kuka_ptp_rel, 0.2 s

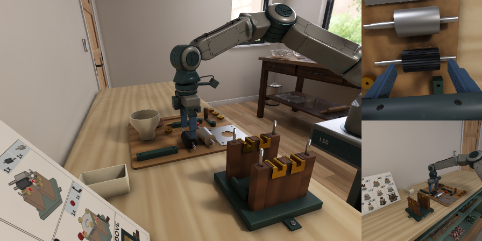R joints -131 -57 -120 77 -50 73 14, 643 -177 67, 0 0 -100, 2 100 0, 78. Torso joints 491. Base. Camera 824 374 342, -25 -89 -39, -95 30 -6

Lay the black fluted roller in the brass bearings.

PTP_REL {A1 0.04, A2 -0.93, A3 -0.55, A4 0.86, A5 -0.87, A6 -1.41, A7 0.58}
